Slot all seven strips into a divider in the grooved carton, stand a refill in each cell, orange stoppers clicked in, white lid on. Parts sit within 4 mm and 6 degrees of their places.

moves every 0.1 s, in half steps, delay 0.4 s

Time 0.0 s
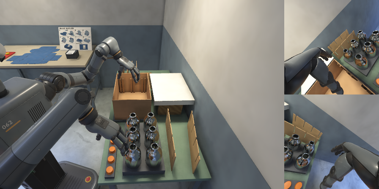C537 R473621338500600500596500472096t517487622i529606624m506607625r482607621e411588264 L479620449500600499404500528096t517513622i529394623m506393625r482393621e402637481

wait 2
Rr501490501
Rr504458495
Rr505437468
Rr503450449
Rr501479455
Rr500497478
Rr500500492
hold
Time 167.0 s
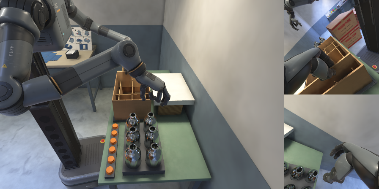C537 R513594370500600500597500477062t517508623i527586625m506586624r487540567e410563331 L470650520500600492499508600000t517462623i524447625m506447624r486458557e394565558

L502530493537500502500
L502530493536500500500
L502532493532500499500
L500536494522500501500t505471487m500511494e518510485
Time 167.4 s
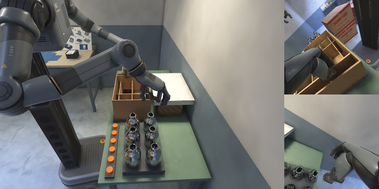C537 R513594369500600500597500477062t517508623i527586625m506586624r487540567e410563331 L470658520500600506499494600000t517462623i524447625m506447624r486458557e396567555

L499538498513500500500
L500534500
L498532501
L498522501
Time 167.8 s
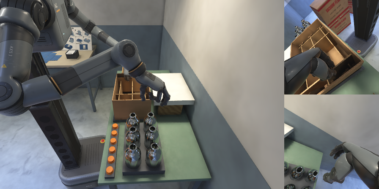C537 R513594369500600500597500477062t517508623i527586625m506586624r487540567e410563331 L470664519499595530499470595000t517463624i524448624m506449623r486458557e400569553

hold
hold
L500504500t503476491i499510496m500508497
L500500500t501492498i500504499m500503499
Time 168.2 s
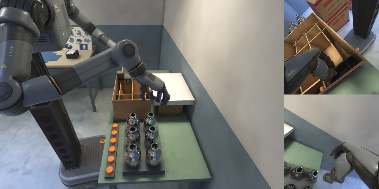C537 R513594369500600500597500477062t517508623i527586625m506586624r487540567e410563331 L470671519499594533499467594000t517464624i524449624m506449623r486458557e402571550

Lt500501500i500499500m500499500
Lt500501500i500499500
Lt500501500i500498500m500498500
L498500501t500501499i500497500m500497500
Lt500504499i501490501m500493500r500501501
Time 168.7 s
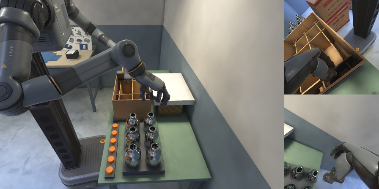C537 R513594370500600500597500477062t517508623i527586625m506586624r487540567e410563331 L470670519499594533499467594000t517465624i524448625m506449624r486458557e402571550

Li501492500m500493501r500501505
Lt500501500m500494501r500502506
Lt500498500r500501506
L500496500t500501500i500497500m500496500r500501505
L500482500t500503500i500496500m500495500
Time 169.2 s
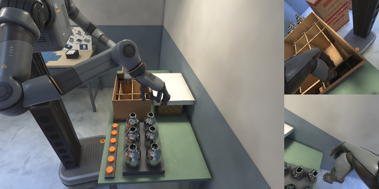C537 R513594369500600500597500477062t517508623i527586625m506586624r487540567e410563331 L470671519499594534499466594008t517468624i524443625m506445623r487458557e402571550

L500460500r500500502
L499428498i500498500
L498406501498496501500
L495416515482486498500
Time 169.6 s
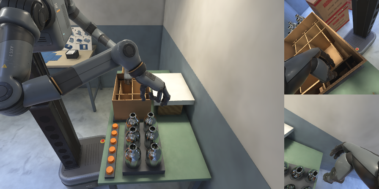C537 R513594369500600500597500477062t517508623i527586625m506586624r487540567e410563331 L470670519499594534499466594015t517469624i525438624m506438624r487460565e402571550

L491436535465474496500
L486460551458464494500
L483474561461456492500
L481486568475448494500
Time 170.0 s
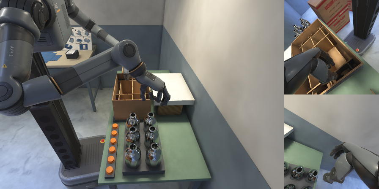C537 R513594369500600500597500477062t517508623i527586625m506586624r487540567e410563331 L470656519499594533498467594022t517472624i525434624m506434624r487460566e399566556

L479494573486442496500
L478498571493440498500
L478500571497438499500
L478500571500438500500
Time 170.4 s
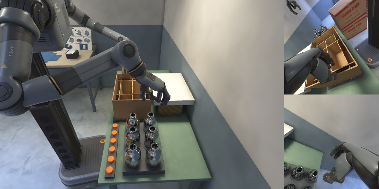C537 R513594370500600500597500477062t517508623i527586625m506586624r487540567e410563331 L467646527499600507473493596022t517472624i525434624m506434624r487460566e386559563

L478502571500440500500
L479502573502438499500
L479500573502438499500
L479500573502440499500
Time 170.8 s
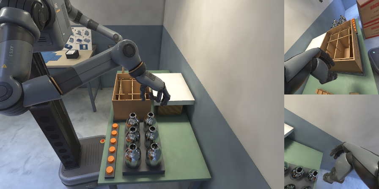C537 R513594369500600500597500477062t517508623i527586625m506586624r487540567e410563331 L463645543499600500434500575022t517472624i525434624m506434624r487460566e373553566

L480504569502442499500
L482522564502446499500
L484540552502456499500
L490548531500474500500
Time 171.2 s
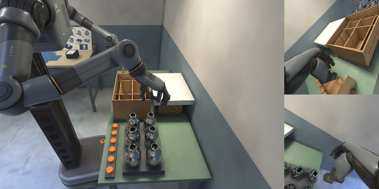C537 R513594370500600500597500477062t517508623i527586625m506586624r487540567e410563331 L458645559499600499407500537022t517472624i525434624m506434624r487460566e363548566

L496542512500490500500
L501526502
hold
hold
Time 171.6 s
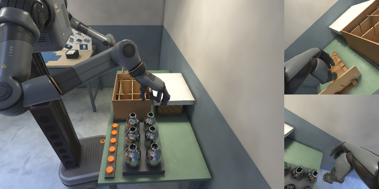C537 R513594369500600500597500477062t517508623i527586625m506586624r487540567e410563331 L455649572500600499400500499022t517472624i525434624m506434624r487460566e355557559

hold
hold
L498518501502500499500t500496500i500502500m500502500
L498536501t500494500i500504500m500505500
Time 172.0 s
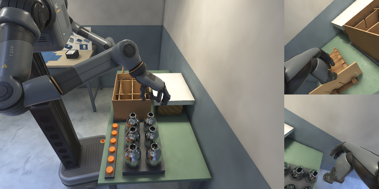C537 R513594370500600500597500477062t517508623i527586625m506586624r487540567e410563331 L454655574500600499400500495022t517472624i525434624m506434624r487460566e356561557

L497550499t500494500i500504500
L500552500t500495500i500505500m500505500
L500548500t500495500i500505500m500505500
L501534502t500495500i500505500m500505500
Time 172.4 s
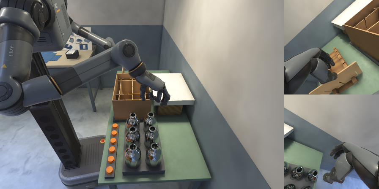C537 R513594369500600500597500477062t517508623i527586625m506586624r487540567e410563331 L454656574500600500400500495021t517472624i525434624m506434624r487460566e356562556

L500518500t500495500i500505500m500505500
L497506499t500495500i500505500m500505500
Lt500500499i500505500m500499500
Lt501492497i500503498m500503498
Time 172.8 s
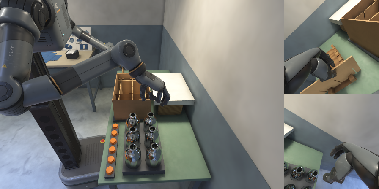C537 R513594370500600500597500477062t517508623i527586625m506586624r487540567e410563331 L454667574500600500400500495007t517465624i525440625m506441625r487460566e360568554

L500498500t502481492i499507496m500508495r500500498
L500480500t504471487i499512494m500513493r500500497
L501456502t504471486i499514494m500513493r500500497
L500428500t504472487r500500497
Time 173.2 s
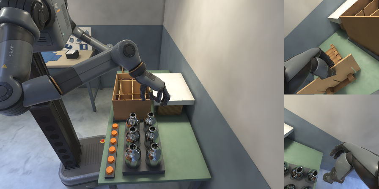C537 R513594369500600500597500477062t517508623i527586625m506586624r487540567e410563331 L454669574500600500400500495001t517462624i524445625m506444625r487460566e361569553

L499402498r500500497
L500382500r500500497
L499374498500502500500r500500497
L502372493500504500500
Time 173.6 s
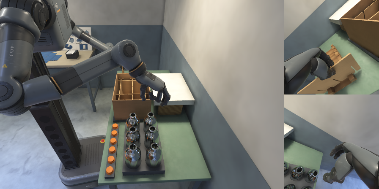C537 R513594370500600500597500477062t517508623i527586625m506586624r487540567e410563331 L454665574500600500400500495000t516460623i524445624m506445624r487460564e359567554

L504376482501508502500t505473487m500514493r500499498
L513394451501524502500e500412530
L520416417498540501500e519420529
L524452394498550501500r500499498
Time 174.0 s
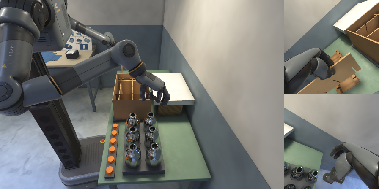C537 R513594369500600500597500477062t517508623i527586625m506586624r487540567e410563331 L453641574501600501400501495000t516459623i524445624m506445624r487460560e350553559

L528480380498558501500
L529496377498560501500
L530500379500560500500
L529500377500560500500
